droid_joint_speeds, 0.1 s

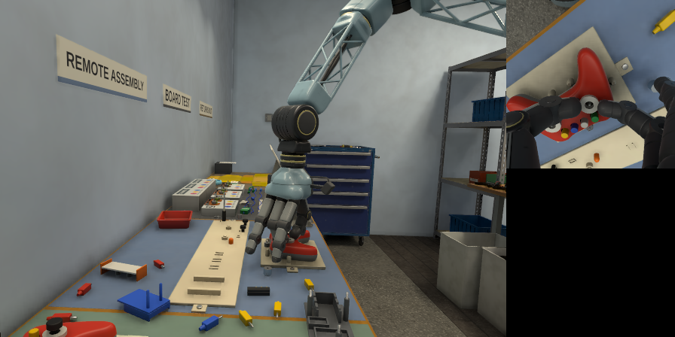R joints 75 59 41 116 -72 35 -19, 490 -367 847, 2 1 -100, 80 60 2, 20, tips 0 -24 157, 30 95 176, 0 19 159, -30 108 170. Torso joints 615. Camera 775 347 1103, -26 -96 -11, -97 26 3

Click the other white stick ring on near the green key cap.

[0.05, 0.06, 0.05, 0.00, -0.09, 0.04, 0.05, 0.97, 0.000, 0.020, -0.010, 0.000, -0.004, 0.013, 0.000, -0.013, -0.009, 0.000, 0.000, 0.000, 0.001]
